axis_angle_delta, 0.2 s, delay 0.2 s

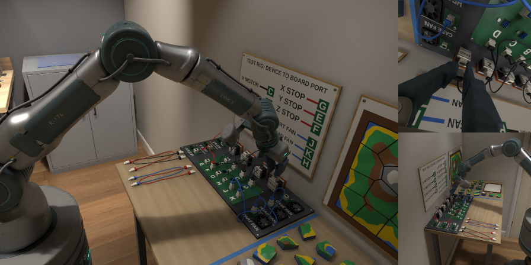R 755 187 104, 37 26 -89, -55 84 1, 15. Base. Camera 431 -500 628, 9 87 -49, 100 -8 5

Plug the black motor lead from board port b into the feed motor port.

position: 0.0 0.2 -0.8; rotation: 0.03 -0.98 0.22 0.1; gripper: 0.0
base: 0.0 0.0 0.0
